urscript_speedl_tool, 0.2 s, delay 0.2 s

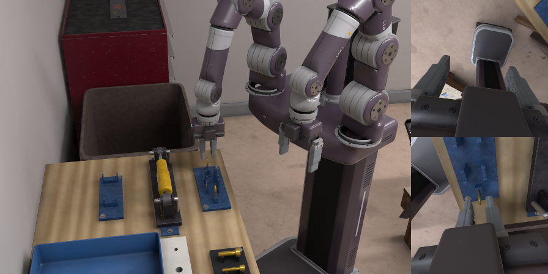R 6 929 1371, -1 100 5, -99 0 -16, 22. L 245 805 1165, 0 100 0, -63 0 78, 94. Camera 997, 0 54 84, 100 0 0

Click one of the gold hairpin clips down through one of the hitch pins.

speedl(in_tool([0.001, -0.003, 0.059, 0.00, 0.00, 0.00]), a=5) # right
rq_move(195) # right
speedl(in_tool([0.000, 0.000, 0.000, 0.00, 0.00, 0.00]), a=5) # left
rq_move(0) # left
